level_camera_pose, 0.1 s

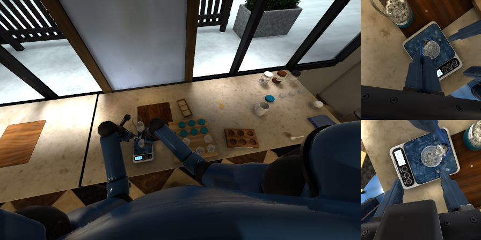R -214 763 328, -42 91 -1, 0 1 100, 66. L -298 723 350, 11 94 32, 81 10 -57, 6. Base. Head -10 57. Camera 922, 0 84 54, 100 0 0
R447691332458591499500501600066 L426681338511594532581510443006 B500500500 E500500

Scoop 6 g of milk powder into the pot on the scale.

R446691332 L426686333516591538582509443000
